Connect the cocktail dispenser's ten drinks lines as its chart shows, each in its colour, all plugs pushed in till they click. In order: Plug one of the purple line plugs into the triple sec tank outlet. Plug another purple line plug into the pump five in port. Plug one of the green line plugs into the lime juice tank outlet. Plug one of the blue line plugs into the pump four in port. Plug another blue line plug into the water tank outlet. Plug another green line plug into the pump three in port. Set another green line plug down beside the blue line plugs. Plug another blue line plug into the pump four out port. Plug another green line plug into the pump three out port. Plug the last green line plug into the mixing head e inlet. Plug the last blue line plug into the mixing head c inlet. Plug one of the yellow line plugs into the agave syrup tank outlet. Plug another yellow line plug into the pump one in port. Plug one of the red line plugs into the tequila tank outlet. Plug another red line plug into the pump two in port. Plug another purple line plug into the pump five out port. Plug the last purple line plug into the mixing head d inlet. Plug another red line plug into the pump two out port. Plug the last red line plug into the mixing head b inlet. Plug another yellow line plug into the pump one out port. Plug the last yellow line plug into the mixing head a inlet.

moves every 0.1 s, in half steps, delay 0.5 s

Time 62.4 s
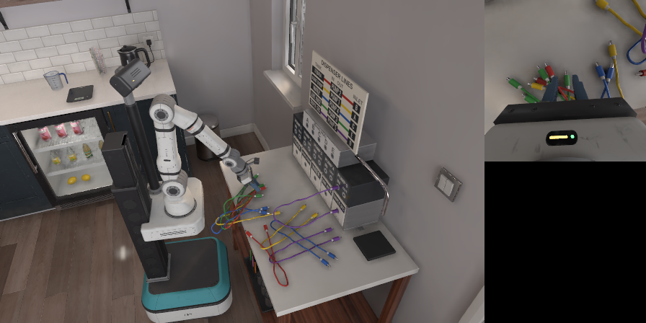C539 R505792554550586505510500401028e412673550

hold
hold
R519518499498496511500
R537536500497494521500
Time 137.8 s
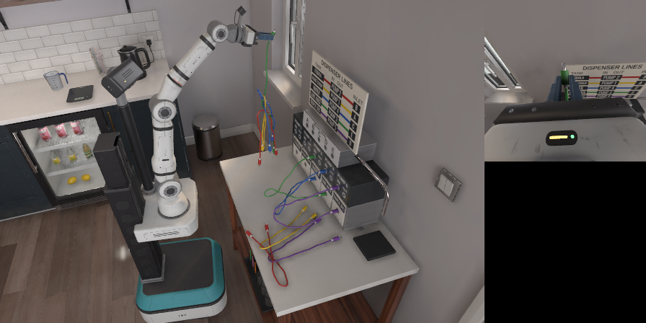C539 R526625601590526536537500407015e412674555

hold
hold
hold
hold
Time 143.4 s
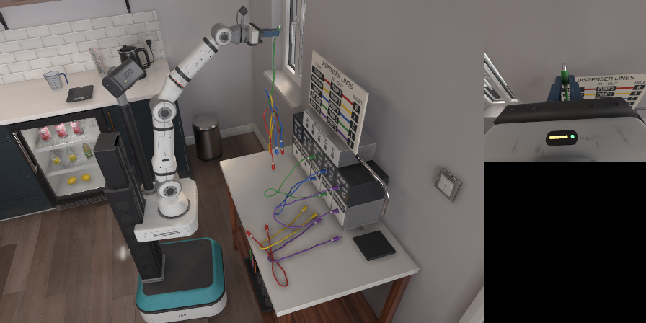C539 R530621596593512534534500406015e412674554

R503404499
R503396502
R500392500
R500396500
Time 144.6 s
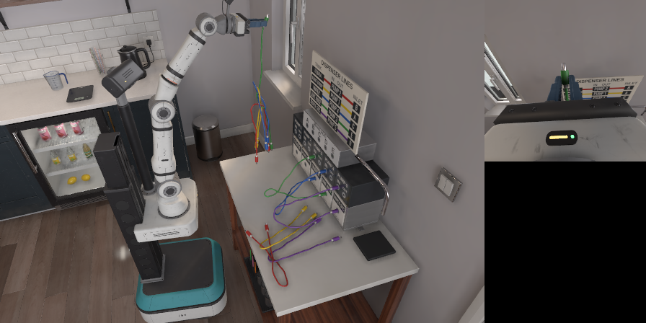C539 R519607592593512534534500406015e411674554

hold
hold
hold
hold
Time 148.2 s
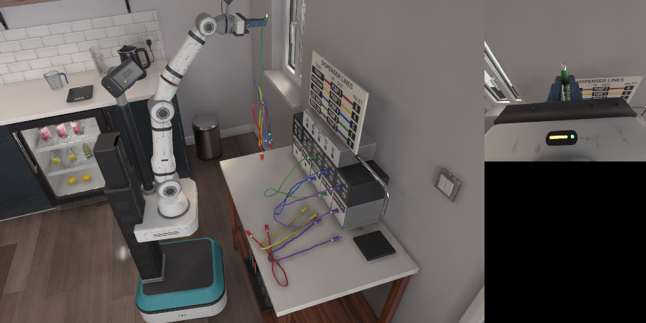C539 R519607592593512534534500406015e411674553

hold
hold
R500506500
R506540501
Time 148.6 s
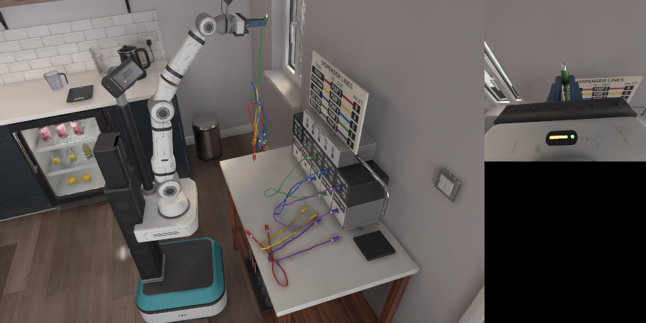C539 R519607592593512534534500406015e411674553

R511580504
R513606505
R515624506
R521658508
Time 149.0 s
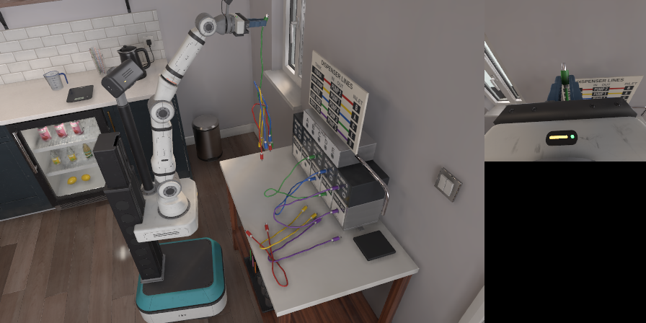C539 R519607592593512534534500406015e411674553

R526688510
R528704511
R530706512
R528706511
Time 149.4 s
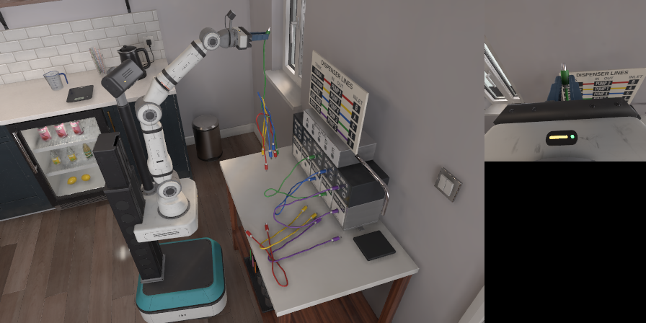C539 R521623593594511534534500406015e399673549

R525640509
R515478506
R506322501
R497272498
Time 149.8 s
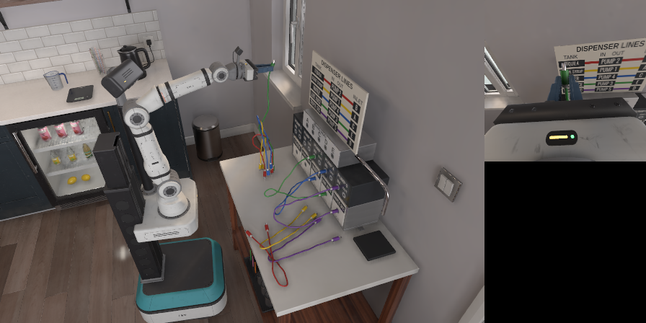C539 R527660595594511534534500406015e387674545

R498314499
R502356501
R500370500
R500372500
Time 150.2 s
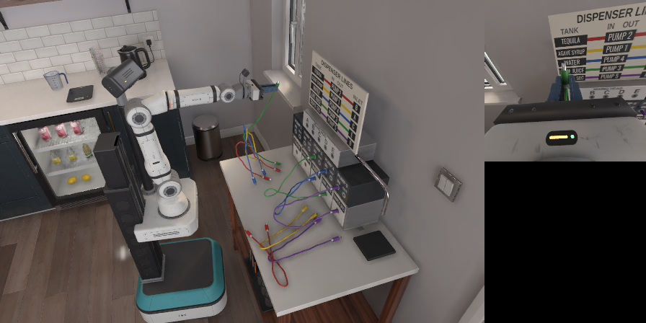C539 R531673597594511534534500406014e388674545

R501372498
R500402500
R500448500
hold
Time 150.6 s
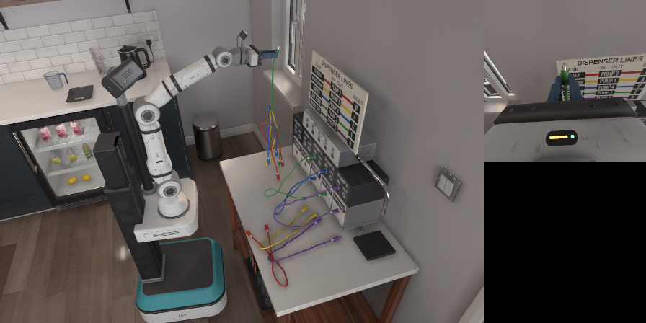C539 R531638596593513534534500406014e397673548

hold
R498498499
hold
hold
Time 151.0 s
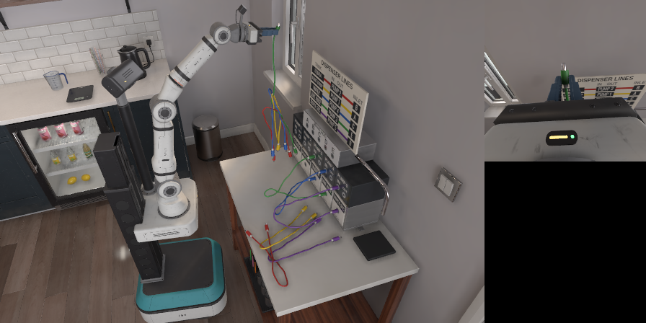C539 R531617596593513534534500406014e412674554

hold
hold
hold
hold
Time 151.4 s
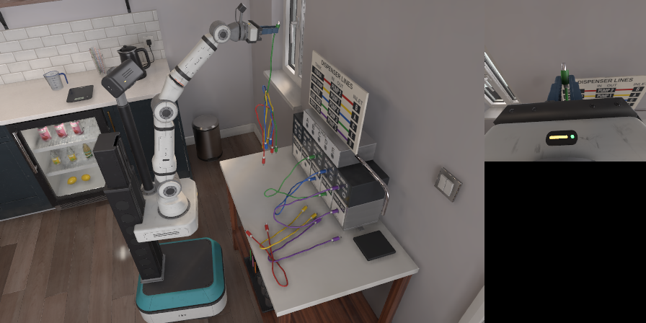C539 R531616596593512534534500406014e414674555

hold
hold
hold
hold
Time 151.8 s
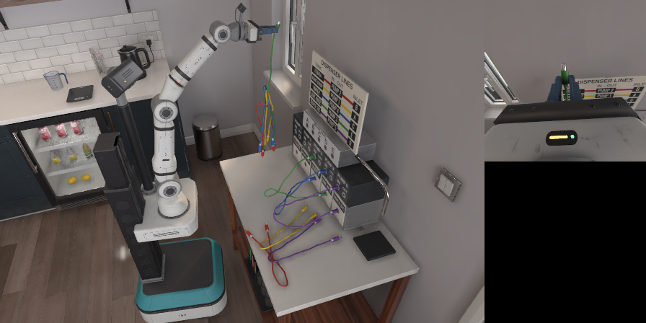C539 R531616596593512534534500406014e414674555

hold
hold
hold
hold
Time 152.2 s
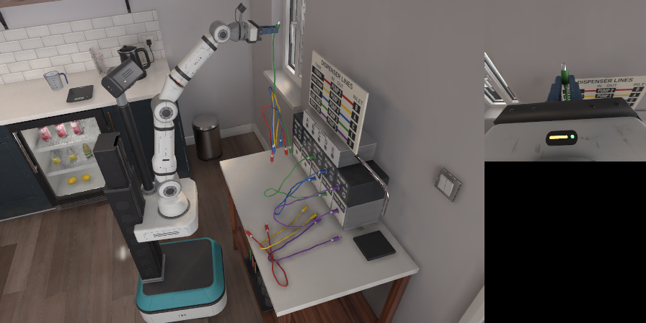C539 R531616596593512534534500406014e414674555

hold
hold
hold
hold
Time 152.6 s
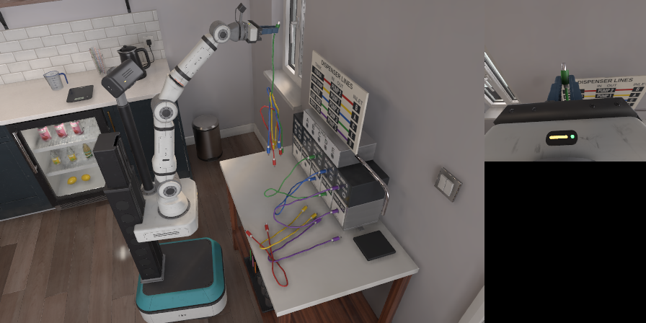C539 R531616596593512534534500406014e414674555

hold
hold
hold
hold
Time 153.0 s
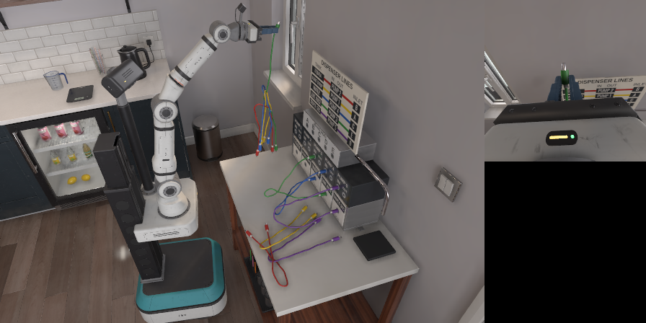C539 R531616596593512534534500406014e414674555

hold
hold
hold
hold
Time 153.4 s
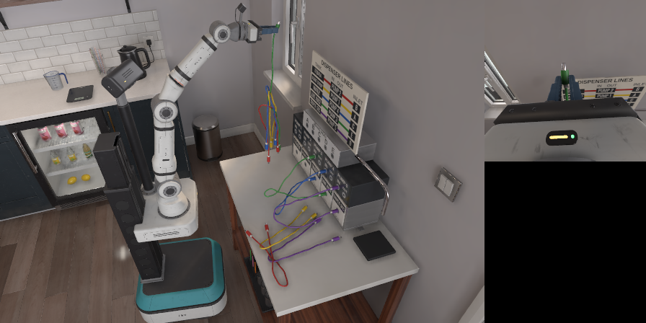C539 R531616596593512534534500406014e414674555

hold
hold
hold
hold
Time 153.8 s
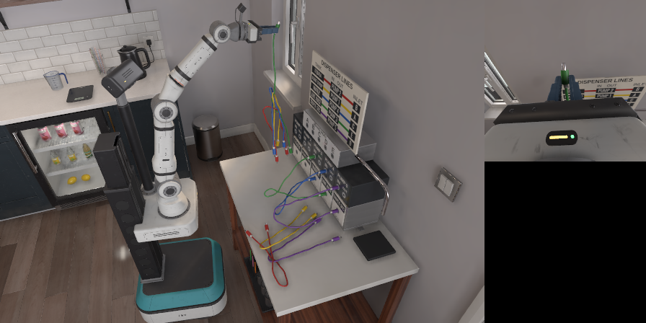C539 R531616596593512534534500406014e414674555

hold
hold
hold
hold
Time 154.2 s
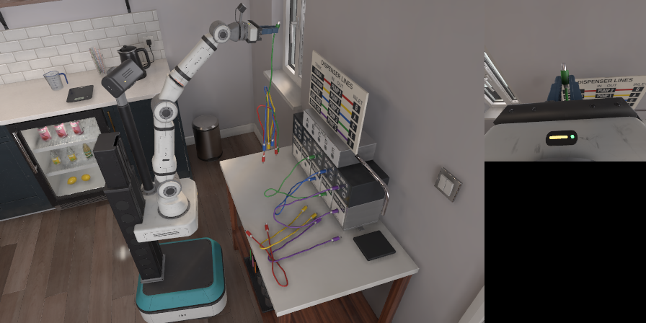C539 R531616596593512534534500406014e414674555

hold
hold
hold
hold
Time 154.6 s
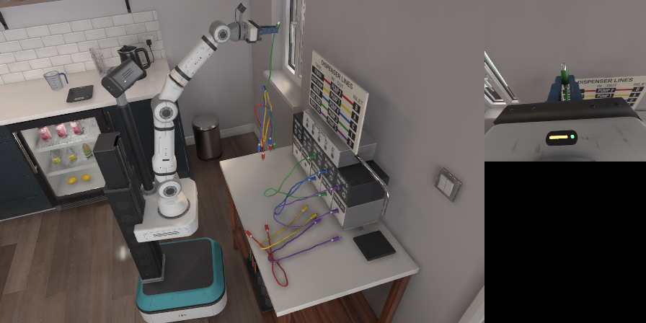C539 R531616596593512534534500406014e414674554

hold
hold
hold
hold
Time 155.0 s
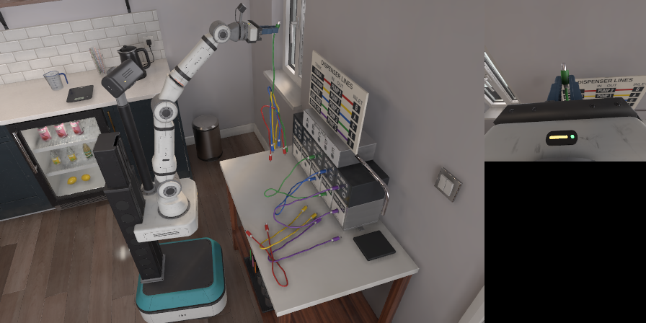C539 R531616596593512534534500406014e414674555

R498498503
R498498508
R499500513
R501500519
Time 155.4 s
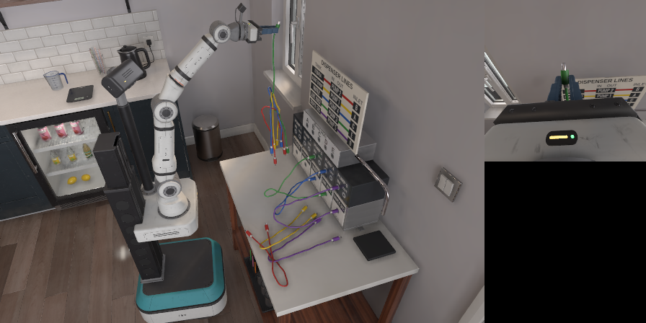C539 R531616596593512534534500406014e414674555

R501500526
R500502532
R500522537499496502500
R497542542498492503500
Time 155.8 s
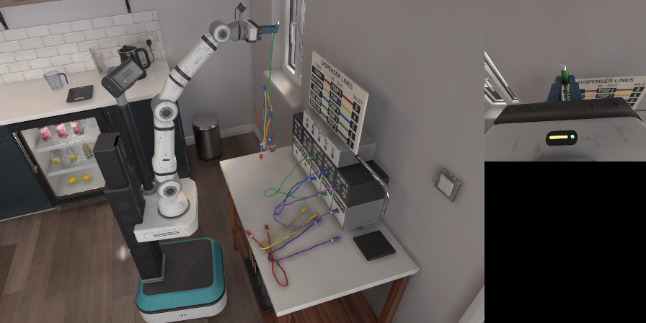C539 R531616597593512534534500406014e414674555

R494558543497488505500
R494564543496488507500
R494568538496488507500
R492570534496488507500
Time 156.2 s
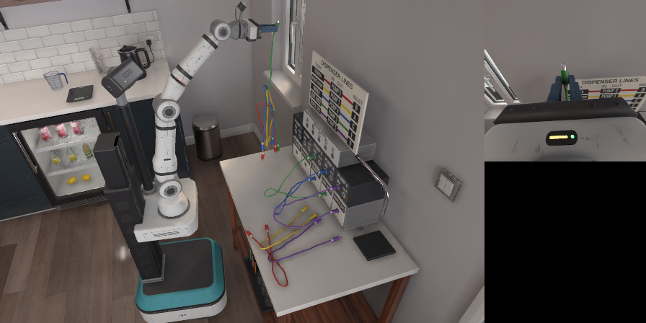C539 R531617603593512534534500406014e415675556

R488574530497488510500
R487580523497490510500
R486590513494494510500
R484596500493498512500
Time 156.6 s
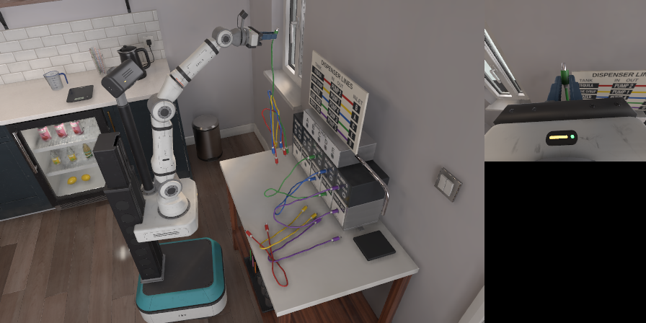C539 R530628611590516540541500409014e411674555

R480594486492502514500
R481586477493504512500
R479576465494506510500
R478566455495506509500
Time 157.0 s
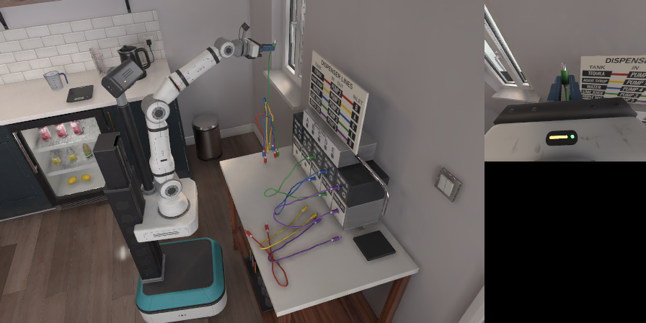C539 R528644617586522546547500412014e405673552

R475558444495506509500
R473554438495504509500
R473556431498504508500
R473560427498504508500
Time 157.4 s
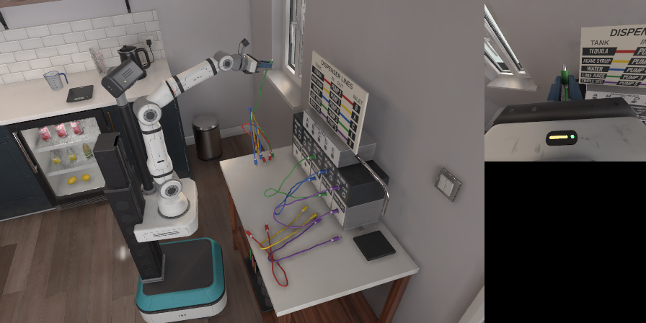C539 R525662614585531544546500411014e398673548

R471566426495504509500
R471570426495502509500
R473574427495502509500
R474578429495502509500
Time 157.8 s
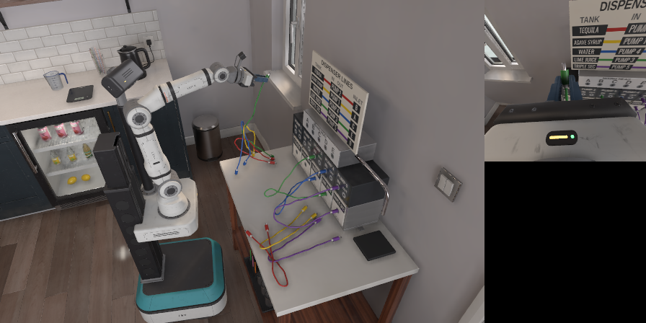C539 R519674603584537540543499410014e388674544

R475584435494500510500
R475588439496498511500
R478590446496496511500
R477594452493492512500
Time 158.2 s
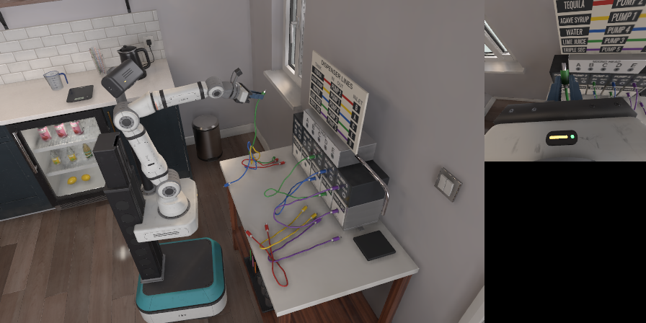C539 R514687588583542538542500409014e377676543

R476598465493486512500
R472602481492480514500
R468602500491472516500
R467598513489466515500
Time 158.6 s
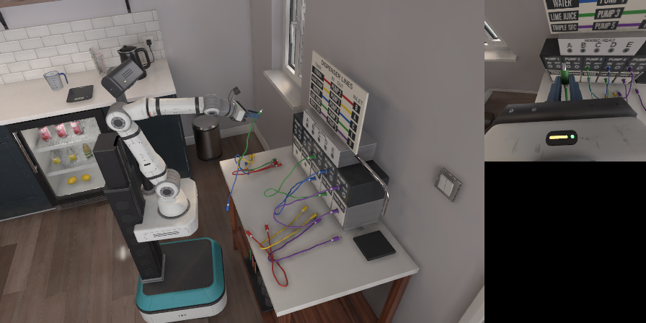C539 R509704576580548537542500409014e370678546

R466592522489464515500
R467586529489462512500
R467584534489462512500
R468582535489460512500
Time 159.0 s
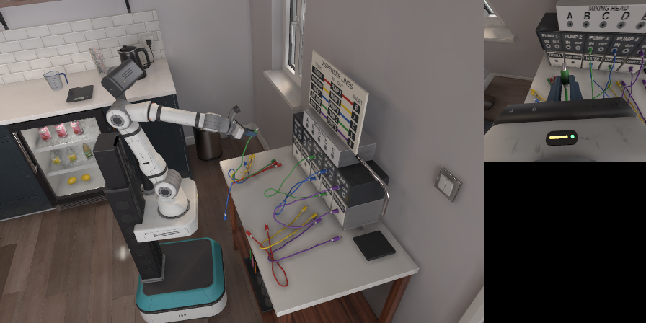C539 R503724570571556543552500414014e369678551

R466584538487462511500
R466584543486462508500
R467586550486462508500
R469586554487462506500
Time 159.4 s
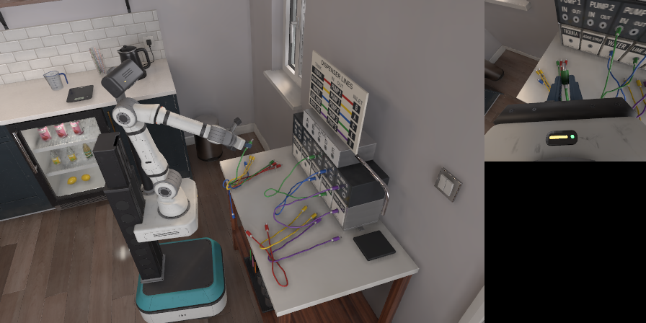C539 R497742575553565554572499430015e376676551

R470584556487464506500
R471582559488464505500
R472580560486466504500
R472580560486466504500
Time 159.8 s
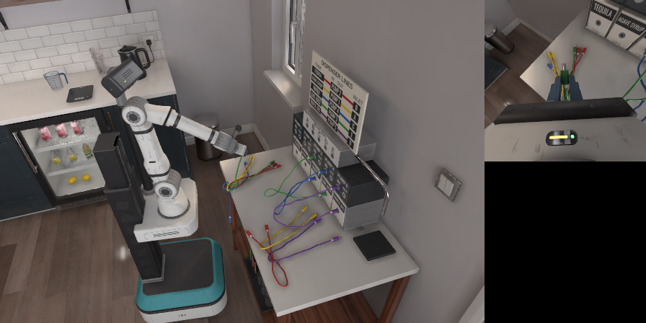C539 R490759583533573559587499451015e386674549

R472580560487466502500
R472580560487468502500
R478580559490472501500
R481576554493478500500
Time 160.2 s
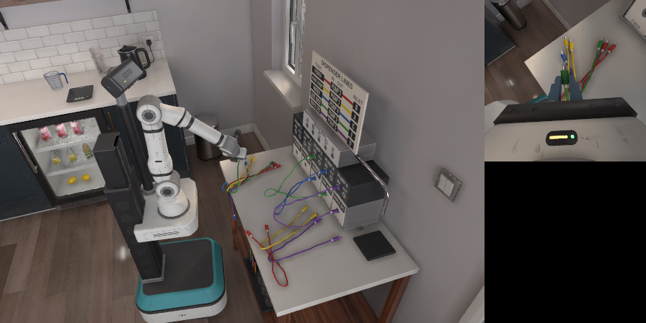C539 R484776595515580558597500475015e400673549

R489564542496488500500
R495550529498496499500
R498526515
hold
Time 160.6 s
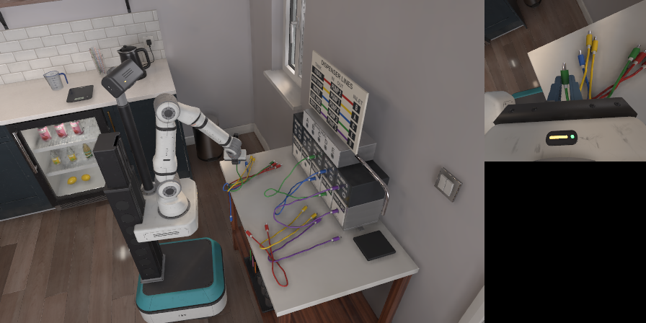C539 R479793607501585552600500498015e416675555

hold
hold
hold
R500502500
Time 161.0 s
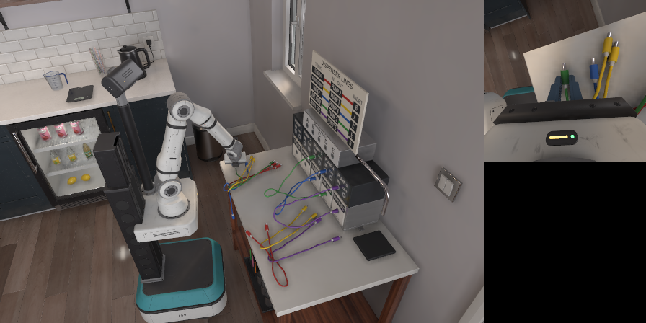C539 R477805615497587549600500506015e428679563

hold
hold
hold
hold
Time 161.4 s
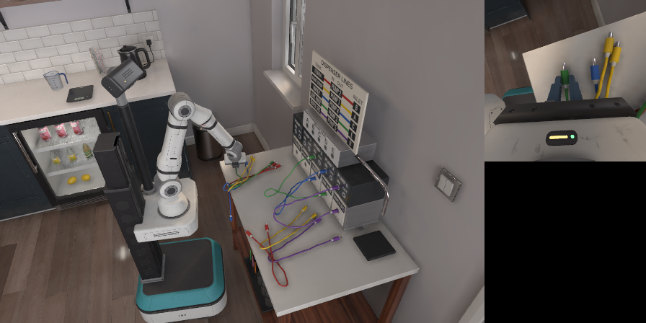C539 R477805615497587550600500506014e429679563

hold
hold
hold
hold
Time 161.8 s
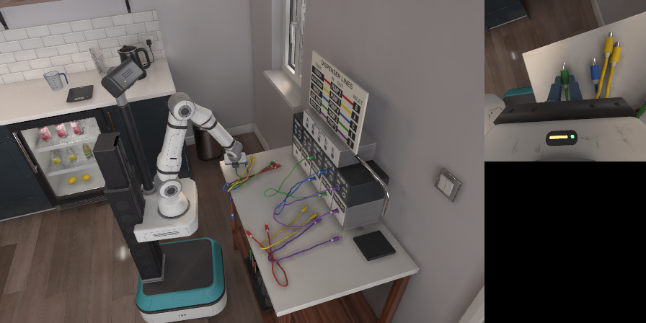C539 R477805615497587550600500506014e429679563

hold
hold
hold
hold
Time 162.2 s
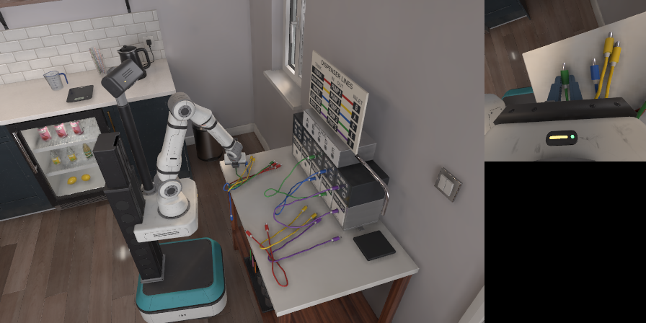C539 R477805615497587550600500506014e429679563

hold
hold
hold
hold
